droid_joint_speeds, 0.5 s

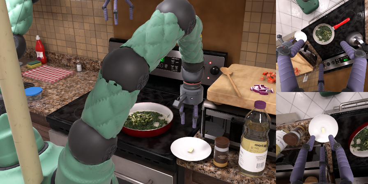R joints 3 19 29 86 -27 48 -7, 533 -226 161, -1 0 -100, -39 92 0, 44. L joints -22 30 -2 61 -19 98 20, 556 105 513, 0 0 -100, 0 100 0, 102. Torso joints 372. Camera -412 -611 758, 76 50 -42, 53 -84 -4

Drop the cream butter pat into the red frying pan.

[0.08, 0.35, 0.05, -0.22, -0.10, -0.18, -0.12, 0.57, 0.00, -0.01, 0.00, 0.01, 0.00, 0.00, 0.00, 0.00, 0.000]
